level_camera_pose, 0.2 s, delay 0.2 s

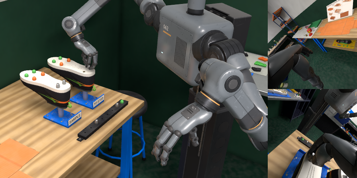R -178 784 1608, -1 100 1, 85 1 -53, 8, tips 15 32 123, 24 54 124, 6 58 124, -13 42 57. L 142 595 753, 0 100 0, 89 0 45, 96, tips 17 13 122, 29 -106 123, 6 -107 125, -18 -107 121. Base. Camera 978, 2 49 87, 100 -5 0
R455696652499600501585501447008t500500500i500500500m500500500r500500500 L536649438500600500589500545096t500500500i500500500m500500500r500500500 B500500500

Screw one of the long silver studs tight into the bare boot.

R455697651499600500513500401000t503517495i499493497m500493496r500499500 L535649438500600500589500545096
